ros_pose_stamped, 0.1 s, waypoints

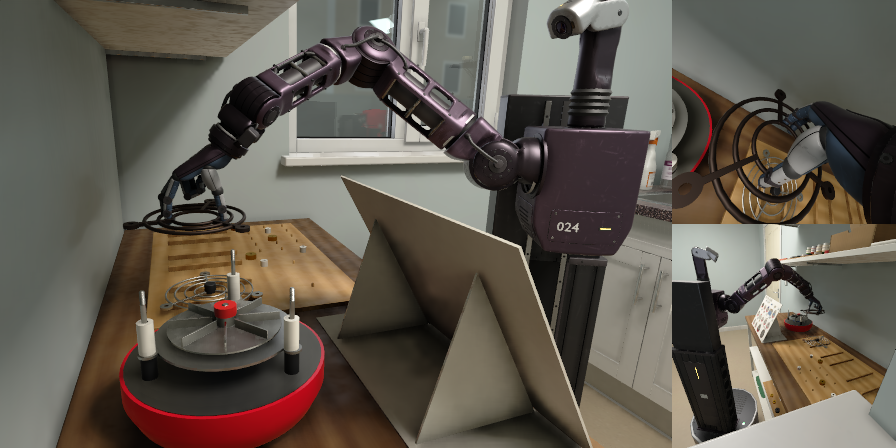R 297 -653 205, -1 0 -100, 28 -96 0, 69, tips 13 -2 105, 20 81 106, 5 80 106, -8 36 47, -18 35 43. Base. Camera 934 -334 375, -96 -14 -25, -15 99 2
pose: {position: {x: 0.2965, y: -0.6526, z: 0.2045}, orientation: {x: 0.990, y: 0.142, z: -0.005, w: 0.000}}
gripper: {position: 0.0695}
thumb: {thumb_x: 0.0126, thumb_y: -0.0018, thumb_z: 0.1052}
index: {index_x: 0.0202, index_y: 0.0808, index_z: 0.1055}
middle: {middle_x: 0.0048, middle_y: 0.0797, middle_z: 0.1057}
ring: {ring_x: -0.0080, ring_y: 0.0357, ring_z: 0.0474}
little: {little_x: -0.0183, little_y: 0.0351, little_z: 0.0430}
base: {forward: 0.0000, left: 0.0000, turn_left: 0.000}

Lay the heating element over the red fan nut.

pose: {position: {x: 0.3528, y: -0.6238, z: 0.2145}, orientation: {x: 0.989, y: 0.146, z: -0.003, w: 0.000}}
gripper: {position: 0.0550}
thumb: {thumb_x: 0.0132, thumb_y: 0.0168, thumb_z: 0.1063}
index: {index_x: 0.0192, index_y: 0.0704, index_z: 0.1065}
middle: {middle_x: 0.0052, middle_y: 0.0708, middle_z: 0.1051}
ring: {ring_x: -0.0082, ring_y: 0.0340, ring_z: 0.0487}
little: {little_x: -0.0178, little_y: 0.0342, little_z: 0.0429}
base: {forward: -0.0004, left: -0.0002, turn_left: -0.001}
